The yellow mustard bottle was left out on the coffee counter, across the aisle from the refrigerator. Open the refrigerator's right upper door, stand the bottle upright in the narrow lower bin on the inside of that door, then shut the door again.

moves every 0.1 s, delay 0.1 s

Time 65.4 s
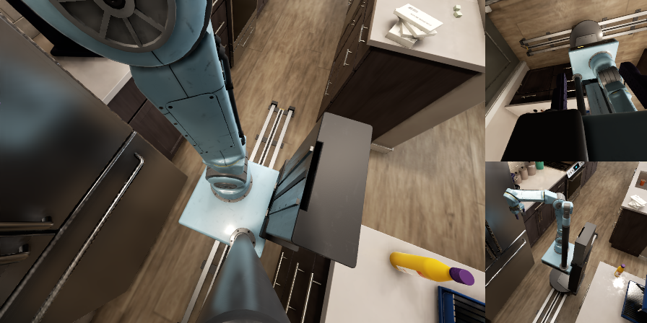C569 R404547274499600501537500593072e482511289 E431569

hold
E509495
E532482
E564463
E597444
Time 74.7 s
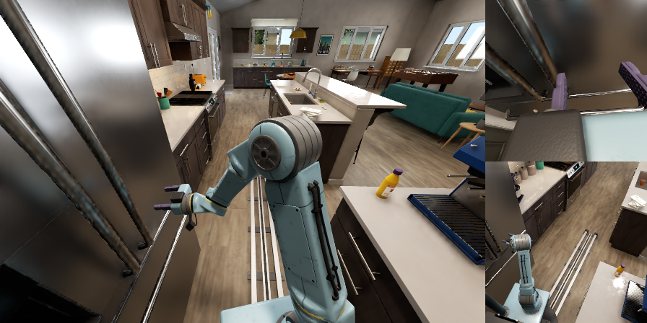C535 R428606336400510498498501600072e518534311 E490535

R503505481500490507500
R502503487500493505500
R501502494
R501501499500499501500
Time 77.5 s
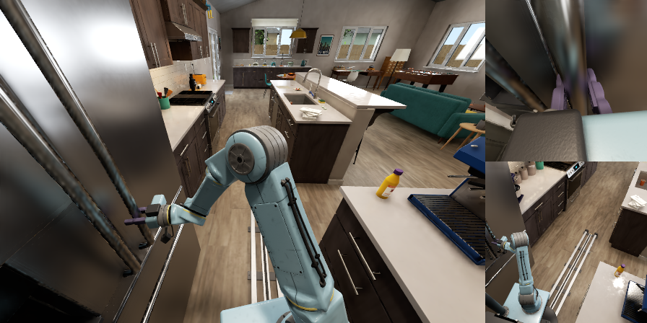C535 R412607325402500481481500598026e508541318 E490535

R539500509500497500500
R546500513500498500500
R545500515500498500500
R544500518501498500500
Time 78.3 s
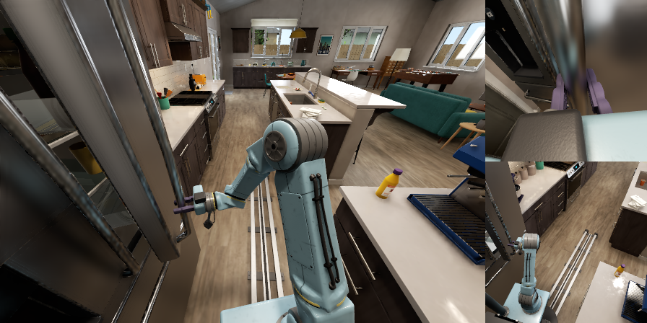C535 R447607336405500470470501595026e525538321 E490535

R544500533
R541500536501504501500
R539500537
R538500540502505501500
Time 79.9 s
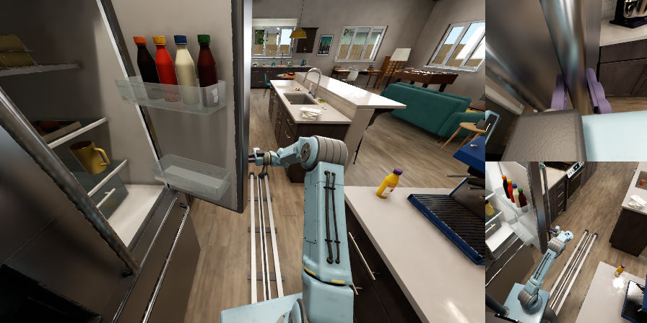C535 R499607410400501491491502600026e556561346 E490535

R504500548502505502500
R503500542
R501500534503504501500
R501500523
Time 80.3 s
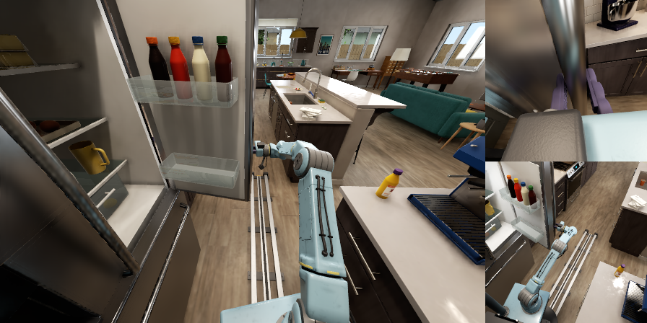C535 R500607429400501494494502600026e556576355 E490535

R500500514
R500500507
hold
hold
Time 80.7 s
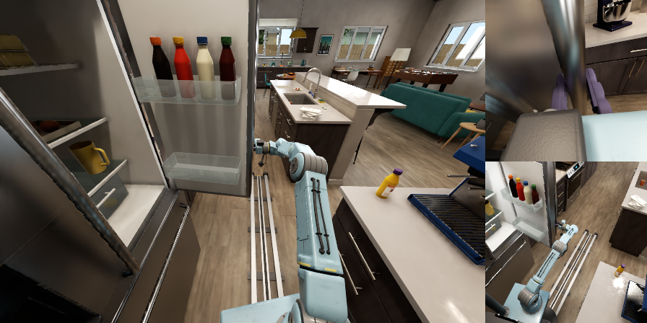C535 R500607434400501495495502600026e555582359 E490535

hold
hold
R501500501502502501510
R501500501502502501508
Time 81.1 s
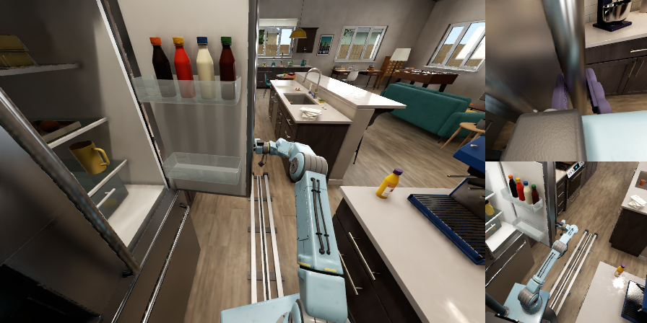C535 R500607434400501496496502600029e555582359 E490535

hold
R500499501
R502499500501500501538
R506500499
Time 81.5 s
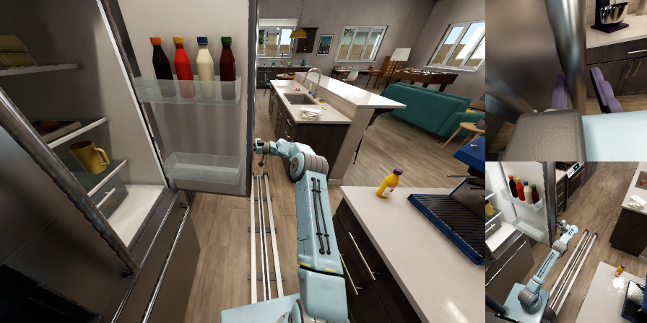C535 R500607434400500497497500600034e556582359 E490535

R514501499500501500500
R522500498500503499500
R531499498500507498500
R537499499499512497500
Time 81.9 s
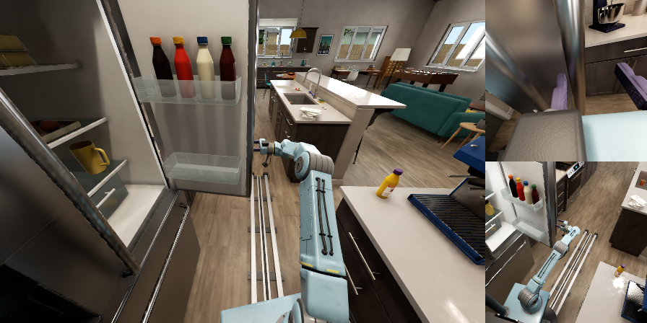C535 R508607434400501500500500600072e559581357 E490535

R540499499499516497500
R539497498499518498500e508469479
R538496496499518498500
R538495495499519498500
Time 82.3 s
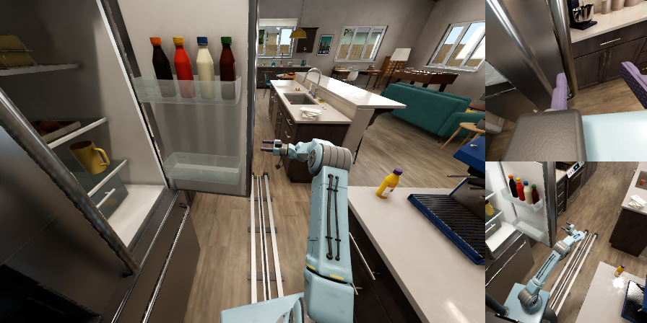C535 R527606433404505528528501596072e565566347 E490535

R538495495499519498500
R537496495499519498500
R537496495499518499500
R538495494499518499500
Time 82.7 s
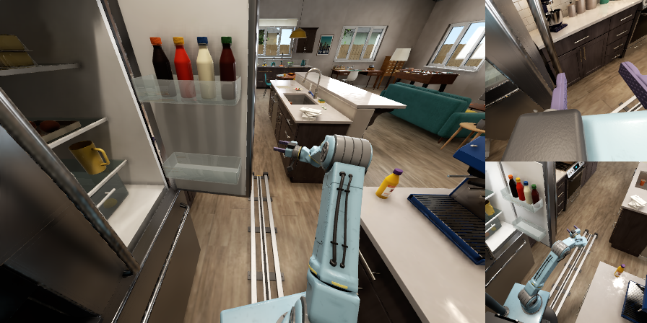C535 R544604430416507555555501584072e568555338 E490535

R539495494498519498500
R538495494498519498500
R539495494499519499500
R540495494499519499500
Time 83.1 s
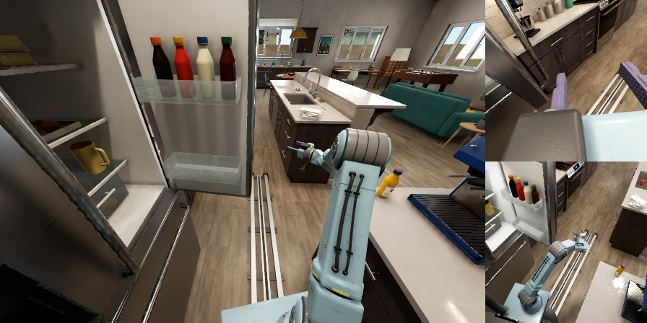C535 R559602428433510574574502567072e568549331 E490535

R539495494499518498500
R539495493499518498500
R539496492498519499500
R539497491498519499500e493491490
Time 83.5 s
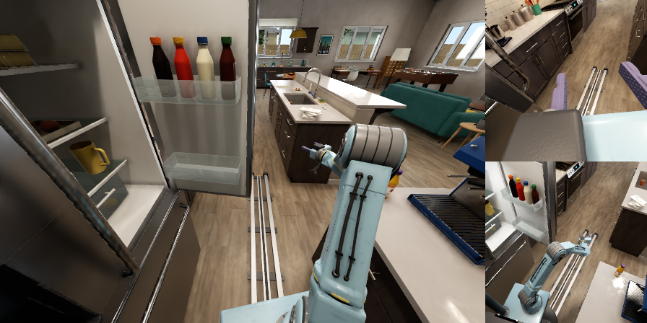C535 R577600425457513590590501543072e567544325 E490535

R538502490498519499500
R539508488497519500500
R539512485497518501500
R539514484497518501500
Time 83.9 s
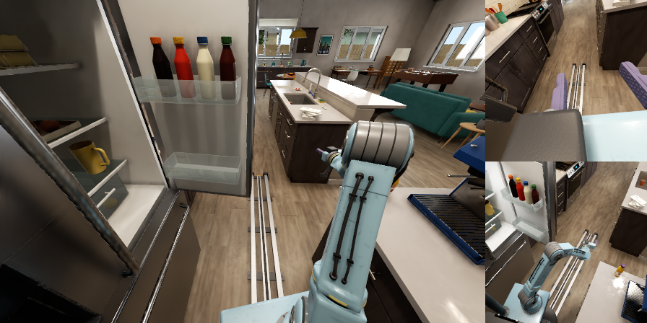C535 R594601420485517597599501515072e566540321 E490535

R539516484496519501500
R538516484496519501500
R539516483496519501500
R538516482496518502500
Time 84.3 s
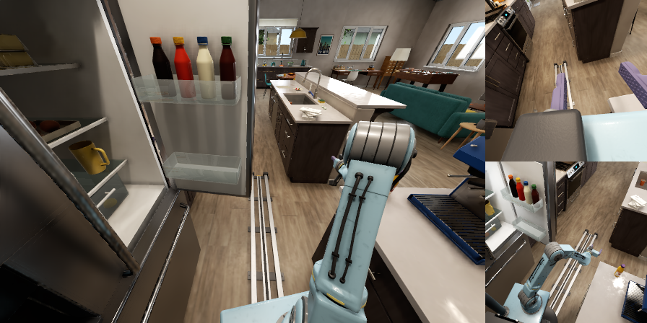C535 R611608413512522597599503487072e566540321 E490535

R538516482496518502500
R539516482496519501500
R538516482496519501500
R538516482496519501500e497509514
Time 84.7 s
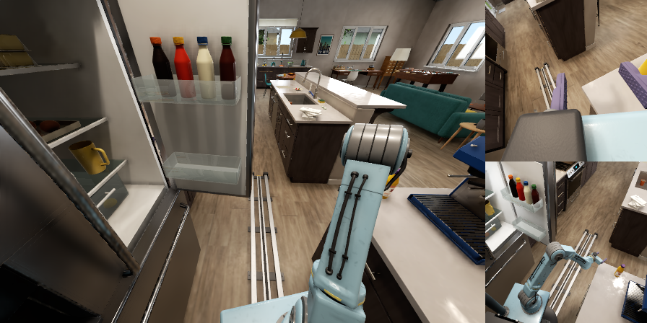C535 R629615405538528588591504459072e567542323 E490535

R538516482496519501500e497511516
R537516482496519501500e498512517
R537515481496518501500e499514517
R535514483496517501500
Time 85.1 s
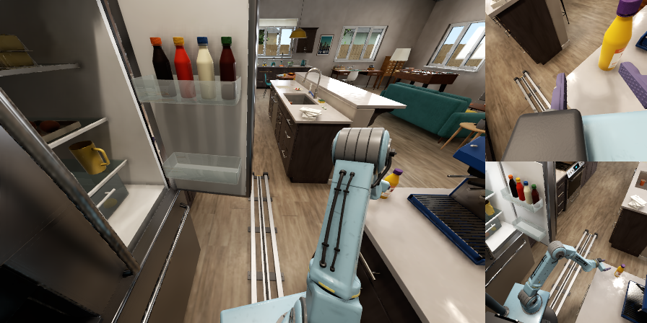C535 R645623397561534572576502435072e566547329 E490535

R529512485497515501500
R520508490498510501500
R511505494499506500500
hold
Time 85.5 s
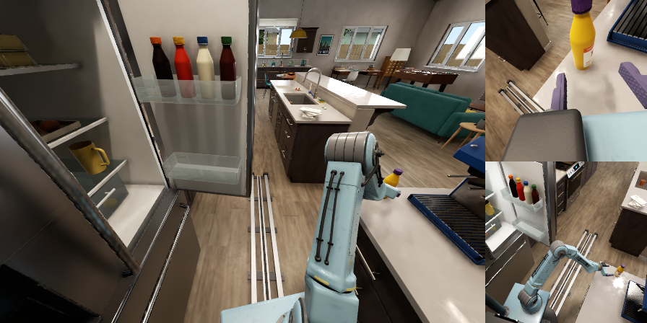C535 R657627391573537557562500421072e566553336 E490535

R500501500
hold
hold
R504502504
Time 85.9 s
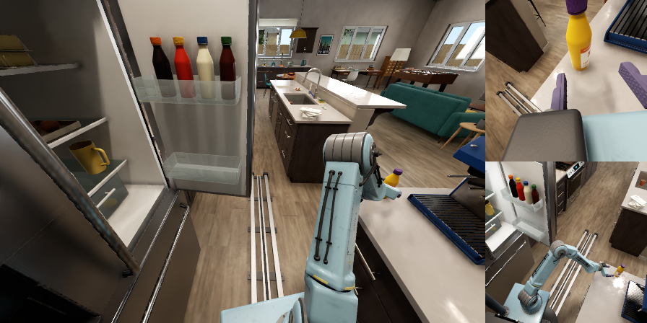C535 R657627391573537557561500421072e566553336 E490535

R509504509
R517508515
R522510520
R524512523
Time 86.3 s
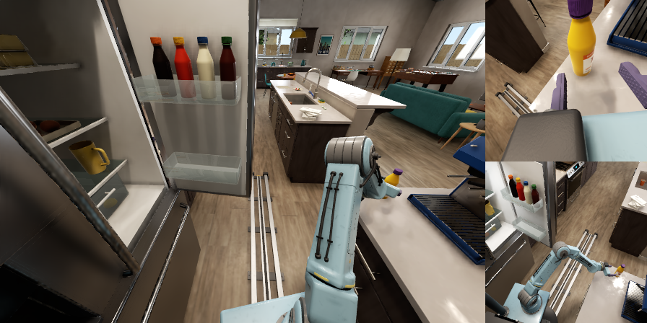C535 R663630396573537557561500421072e569557339 E490535

R524511522
R523509519
R521507515
R518504511
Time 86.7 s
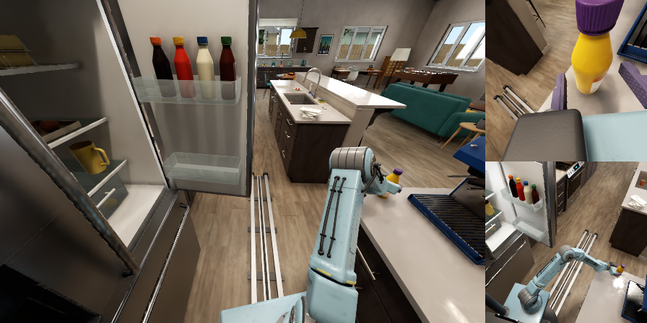C535 R673634405573537557561500421072e578567343 E490535

R515502507
R511500504
R506500502
hold
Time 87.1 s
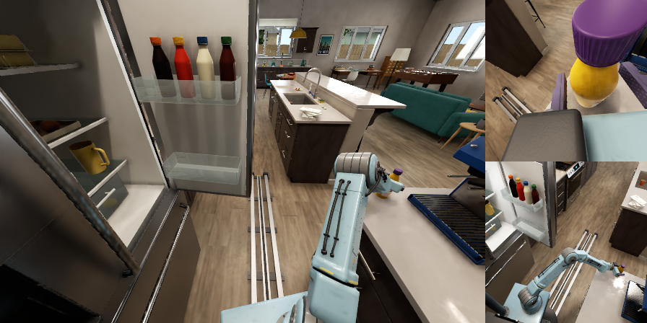C535 R679635408573537557561500421072e583572344 E490535

hold
R500500500500500500477
hold
R500500500
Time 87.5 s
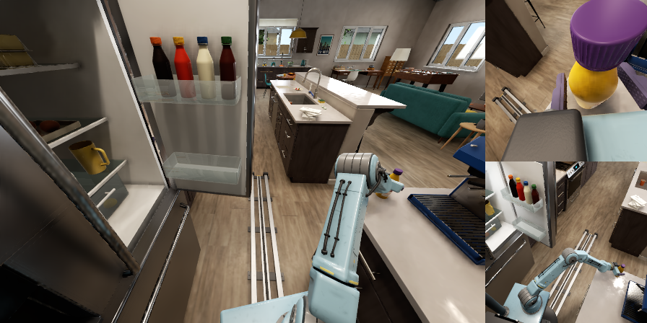C535 R680635408573537557561500421057e584572344 E490535

hold
hold
hold
hold
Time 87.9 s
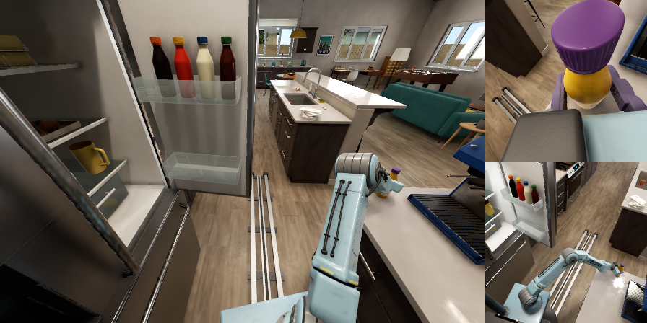C535 R680635408573537557561500421051e584572344 E490535

hold
R499500501
hold
hold
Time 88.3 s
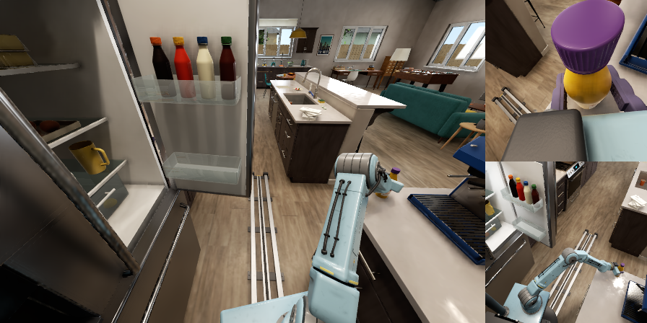C535 R679635408573537557561500421051e583572344 E490535

hold
R500498501
R500495500
R498489498
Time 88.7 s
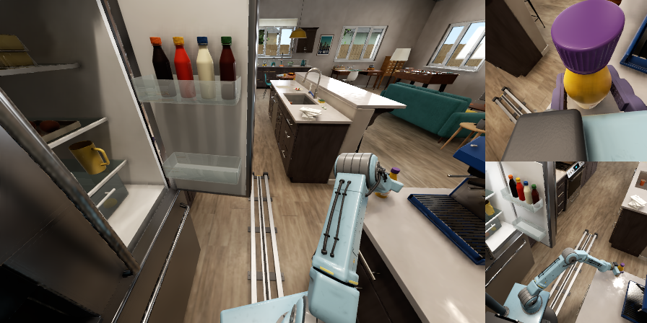C535 R679635408573537557561500421051e583572344 E490535

R494485495
R489484492
R487484490
R489487490
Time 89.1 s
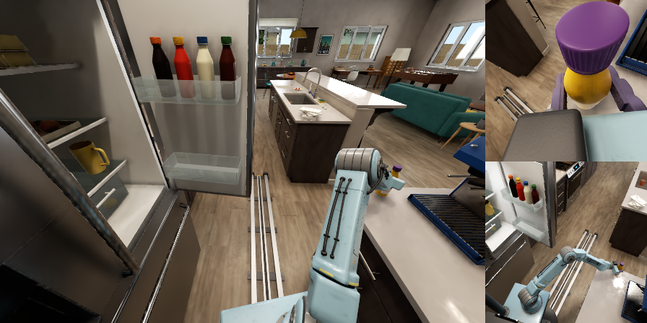C535 R676629405573537557561500421051e581567342 E490535

R492492494
R496496497
hold
hold
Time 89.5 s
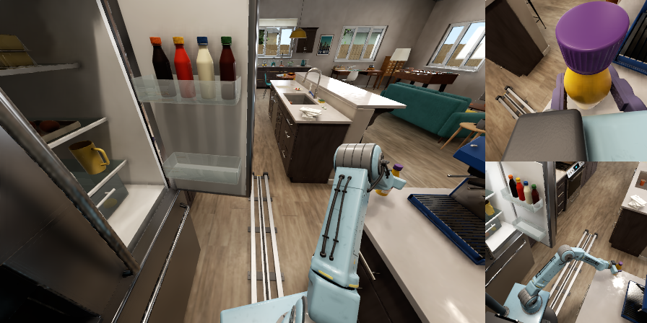C535 R673626403573537557561500421051e578562340 E490535

hold
R493496499500499500500
R483492499500498500500
R470485498500496500500
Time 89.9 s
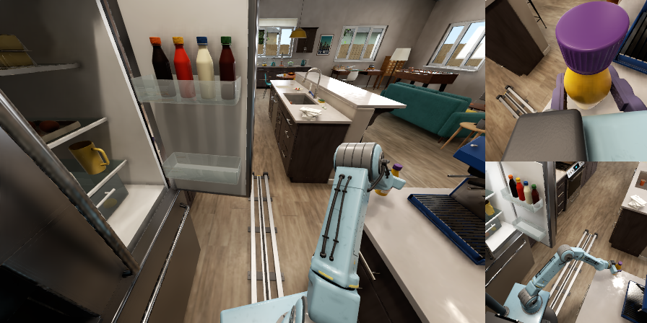C535 R671625403573537558562500422051e577561339 E490535

R461482496499494500500
R455478495499493499500
R452477496500493500500
R451477496500493500500
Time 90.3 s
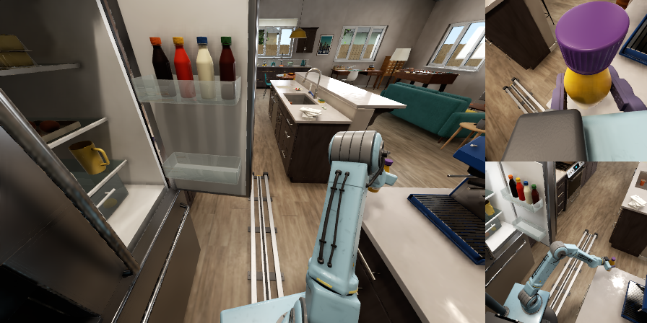C535 R653617401567537564569500427051e567550333 E490535

R451477495500492500500
R451477495500492500500e472476476
R452478496500493500500e472479475
R451477496500493500500
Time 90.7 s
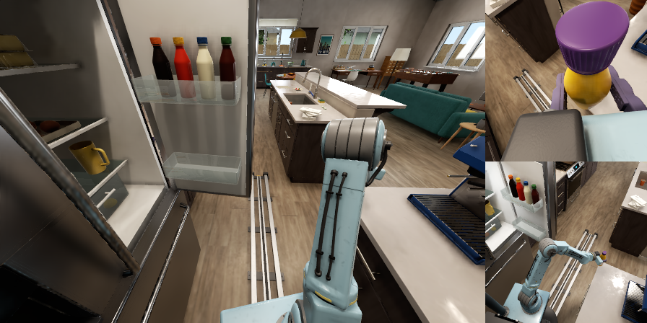C535 R632607399560538571576500436051e555539323 E490535

R452477495500493500500
R451477495500492499500
R450477496499492499500
R451478495500492500500
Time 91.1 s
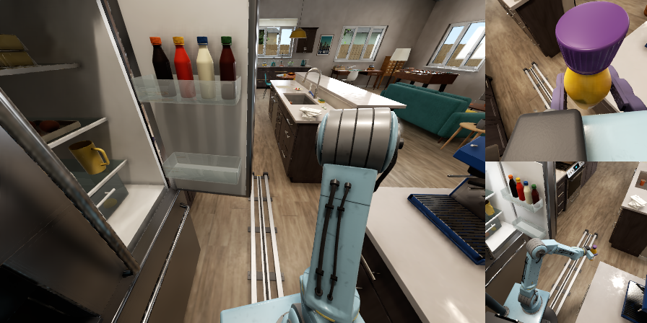C535 R610598397552537577583500444051e545530309 E490535

R450479494500491500500
R449481493500490500500
R448483491500489500500
R448484490500488500500
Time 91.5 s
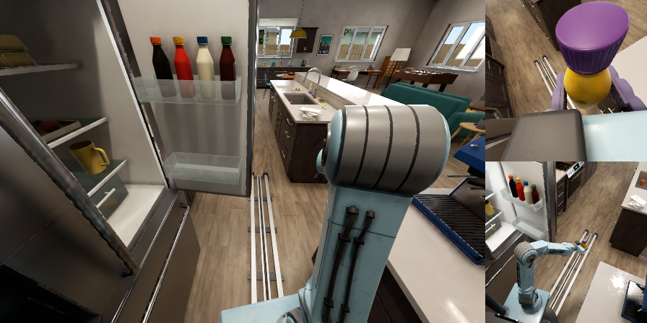C535 R585588393539537584591500458051e539523289 E490535

R448485490500487500500
R448485489500487500500
R448484489500487500500
R447485489500487500500
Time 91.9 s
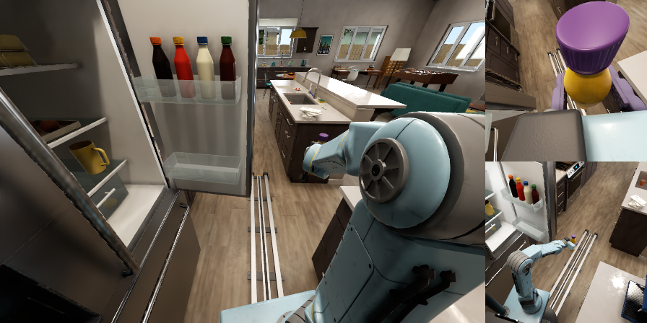C535 R562582388522538590597500476051e543521273 E490535

R446485489500487500500
R447485489500487500500
R448484489500487500500
R447484489500487500500
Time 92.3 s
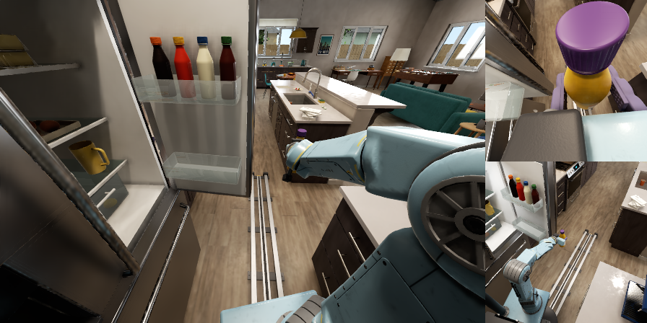C535 R542577384506538592600500493051e546521265 E490535

R447485490500487500500
R448488494500488500500
R448491500500490499500
R448495508500491499500
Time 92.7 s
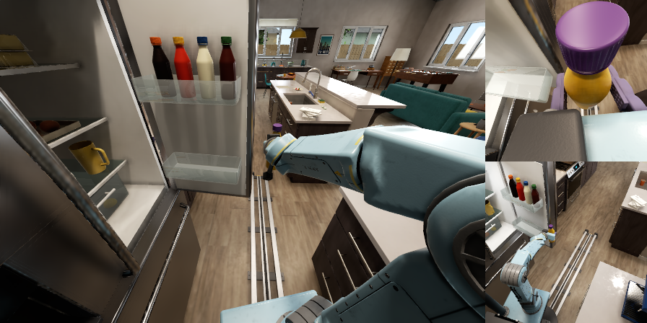C535 R519571380490538592599500511051e545521261 E490535

R449497515500492500500
R449499518500492500500
R449499518500493500500
R451500517501494500500
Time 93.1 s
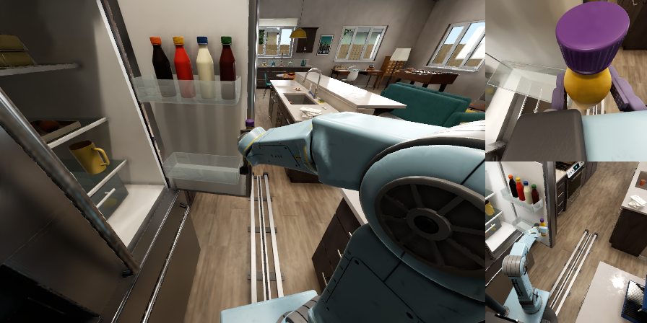C535 R494570388478538590597500524051e537521273 E490535

R453502516501494500500
R458507514500496500500
R465512511500498500500
R475518507e483505519
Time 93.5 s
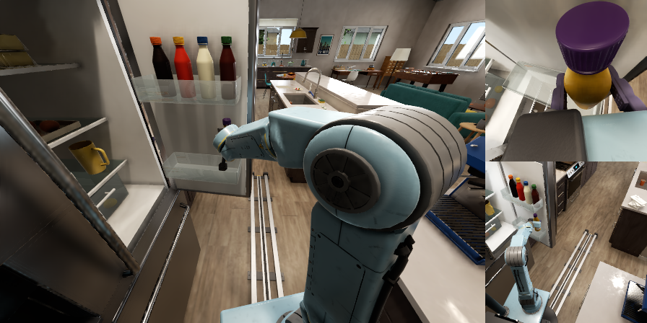C535 R477573393472538588595500530051e531522283 E490535

R484524504e486505516
R492528502e490505515
R499528501
R501525499
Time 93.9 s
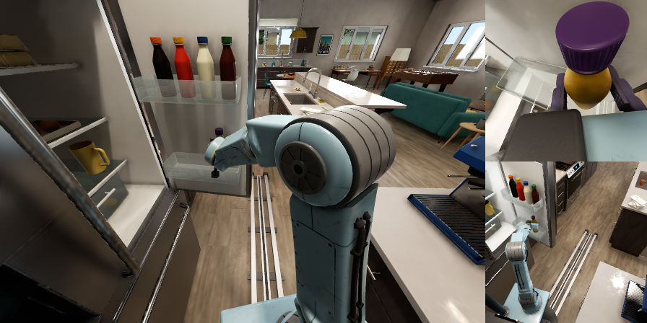C535 R470583395472537588595500530051e525525291 E490535

R500522499
R500517500
R501512500
R501507499
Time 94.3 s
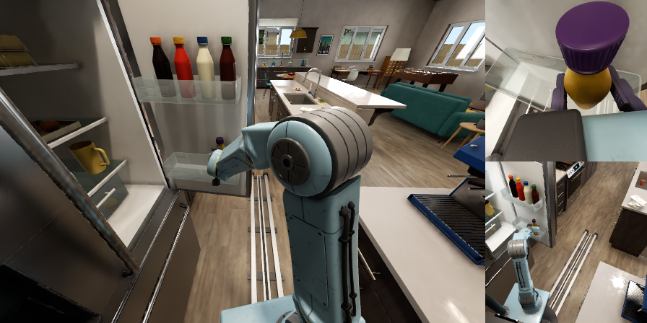C535 R470593395472537588595500530051e523527296 E490535

R500503499
R500501500
hold
hold
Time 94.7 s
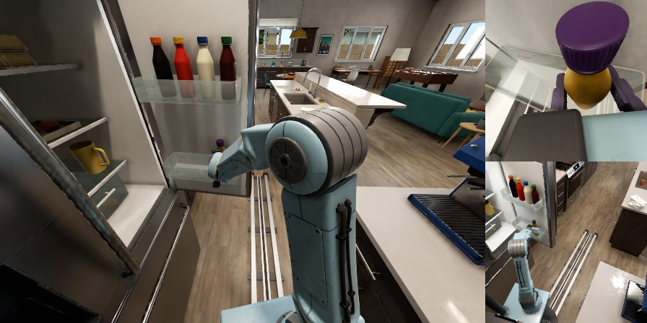C535 R470594395472537588595500530051e523527297 E490535

hold
hold
hold
R501499499
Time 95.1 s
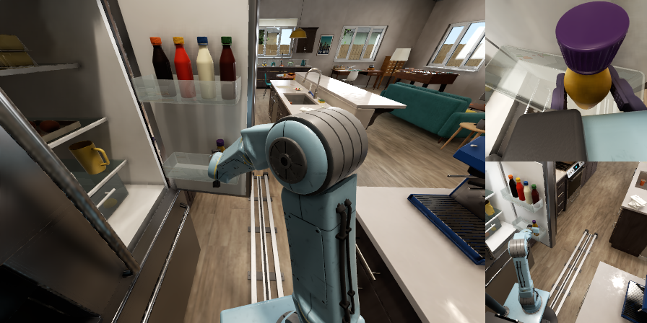C535 R470594395472537588595500530051e523527297 E490535

hold
hold
hold
R500500500500500500522
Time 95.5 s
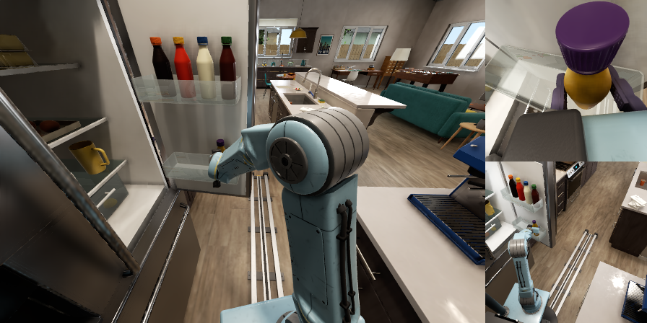C535 R471594395472537588595500530051e523527297 E490535

hold
hold
hold
hold
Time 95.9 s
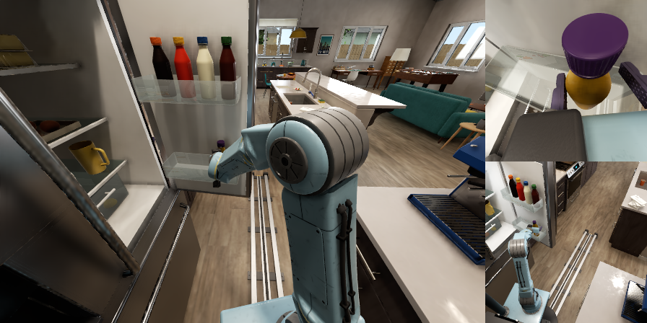C535 R471594395472537588595500530072e523527297 E490535

hold
R500500498
R499499495
R500496489
